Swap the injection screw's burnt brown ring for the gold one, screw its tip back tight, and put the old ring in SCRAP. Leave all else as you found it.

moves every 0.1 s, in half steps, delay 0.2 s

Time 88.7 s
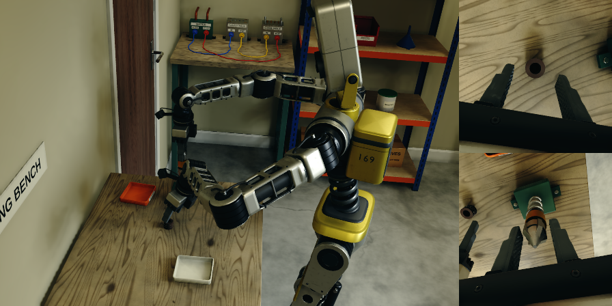C529 R468732644500600500514500599037e533674676 L463761600466592520550500586056e506696523

R500500500500500500463
hold
hold
hold
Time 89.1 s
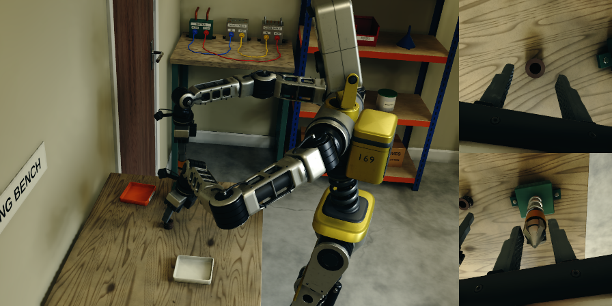C529 R468732644500600500500500600025e533674676 L463761600466592520550500586056e506696523

R500500500500516500500
R500500500500556500500
R500500500500590500500
R500500500500604500500
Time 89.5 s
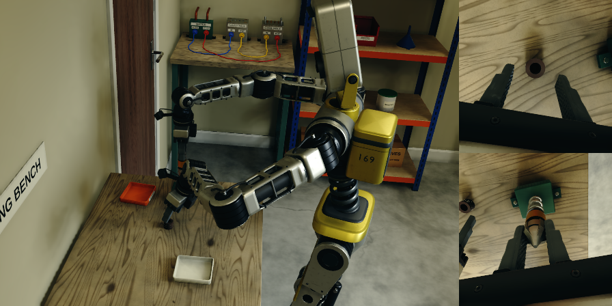C529 R468732644500600500510500599025e533674676 L463761600466592520550500586056e506696523

R500500500500606500500
R500500500500606500500e498488495
R500500500500606500500
R500500500500606500500
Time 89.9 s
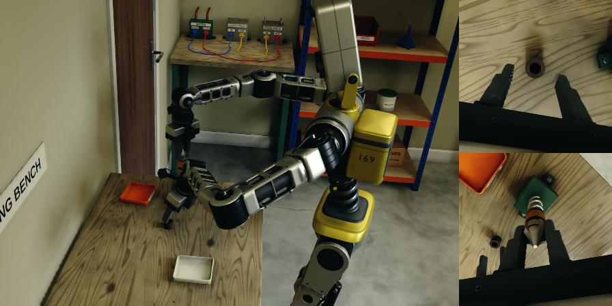C529 R468732644500600500576500565025e533674676 L463761600466592520550500586056e506696523

R500500500500604500500
R500500500500604500500
R500500500500606500500
R500500500500606500500
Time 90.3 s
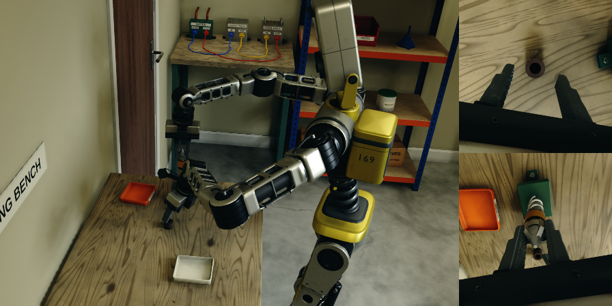C529 R468732644500600500600500492025e533672676 L463761600466592520550500586056e506696523

R500500500500606500500
R500500500500606500500
R500500500500606500500
R500500500500606500500
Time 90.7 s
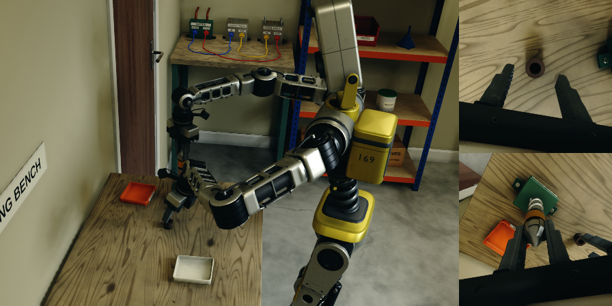C529 R468732644500600500565500424025e533672676 L463761600466592520550500586056e506696523

R500500500500606500500
R500500500500606500500
R500500500500606500500
R500500500499606502500
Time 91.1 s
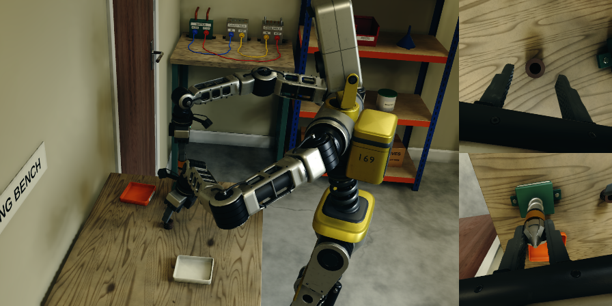C529 R468732644500600500492500400025e533671675 L463761600466592520550500586056e506696523

R500500500500604500500
R500500500500604500500
R500500500500606500500
R500500500500606500500
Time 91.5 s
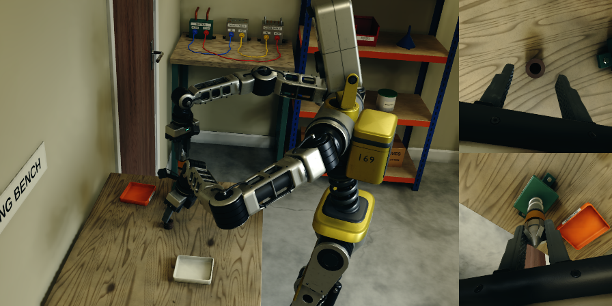C529 R468732644500600500431500428025e533670675 L463761600466592520550500586056e506696523

R500500500500606500500
R500500500500606500500
R500500500500606500500
R500500500500606500500
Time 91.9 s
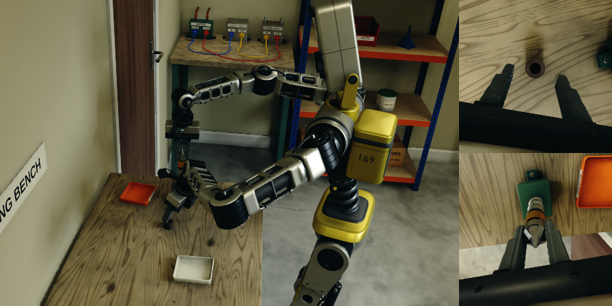C529 R468732644500600500400500508025e533670675 L463761600466592520550500586056e506696523

R500500500500590500500
R500500500500548500500
R500500500500514500500
hold
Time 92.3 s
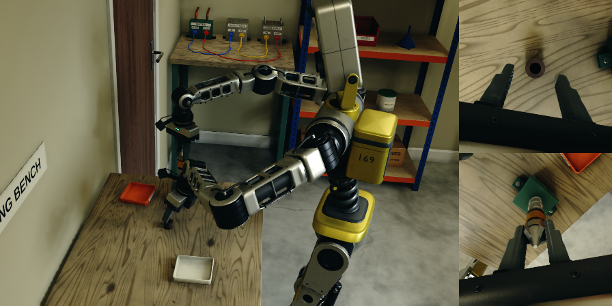C529 R468732644500600500428500569025e533669675 L463761600466592520550500586056e506696523

hold
R500500500500500500512
hold
hold
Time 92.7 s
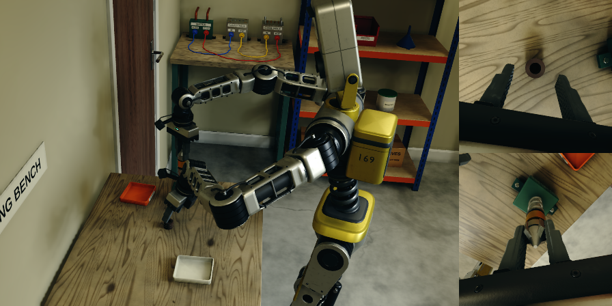C529 R468732644500600500429500571026e533669675 L463761600466592520550500586056e506696523

hold
R500500500500484500500
R500500500500444500500
R500500500500410500500
R500500500500396500500
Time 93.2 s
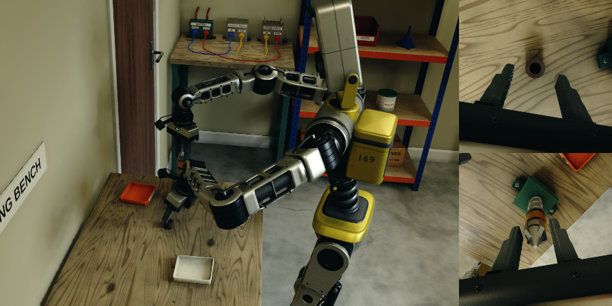C529 R468732644500600500426500568037e533669675 L463761600466592520550500586056e506696523

R500500500500394500500
R500502500500394500500
R499500502500394500500
R499500502500396500500
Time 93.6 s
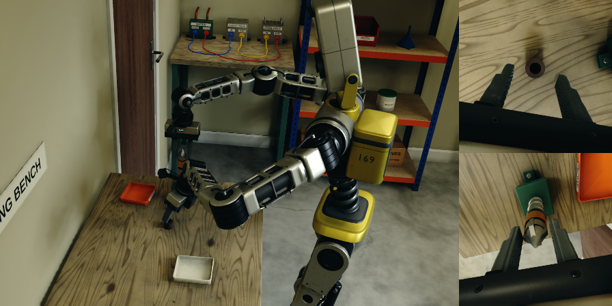C529 R468732644500600500400500502037e533670675 L463761600466592520550500586056e506696523

R500500500500396500500
R500500500499394502500
R500500500500394500500
R500500500500394500500
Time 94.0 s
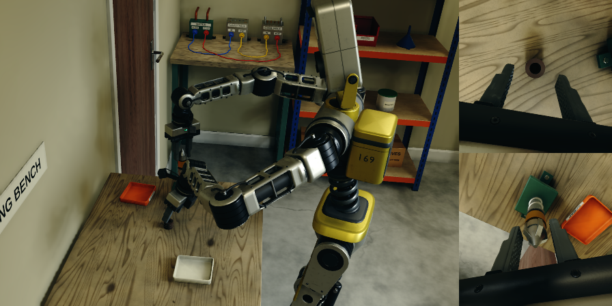C529 R468732644500600500427500431037e533671675 L463761600466592520550500586056e506696523

R501500498500394500500
R500500500500394500500
R500500500500394500500
R500500500500396500500
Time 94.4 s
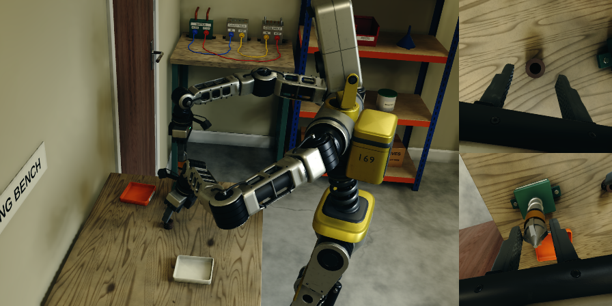C529 R468732644500600500488500401037e533672676 L463761600466592520550500586056e506696523

R500500500500396500500
R500500500500394500500
R500500500500394500500
R500500500500394500500
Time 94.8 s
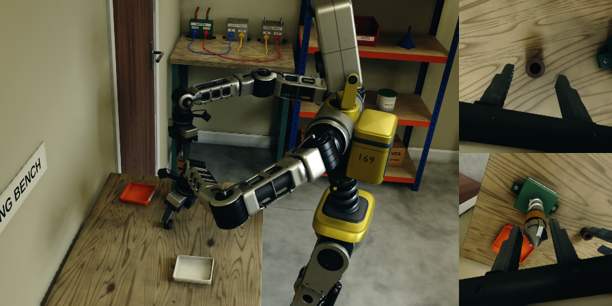C529 R468732644500600500569500427037e533673676 L463761600466592520550500586056e506696523

R500500500500394500500
R500500500500394500500
R500500500500396500500
R500500500500396500500
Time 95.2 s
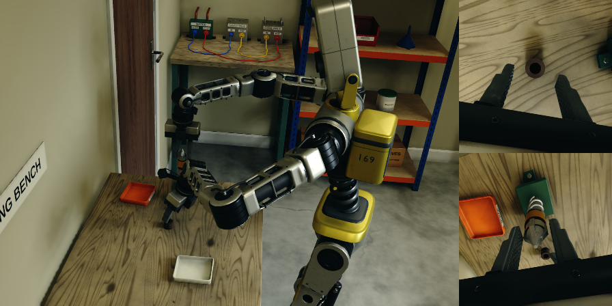C529 R468732644500600500600500498037e533673676 L463761600466592520550500586056e506696523

R501500498500410500500
R500500500500450500500
hold
hold
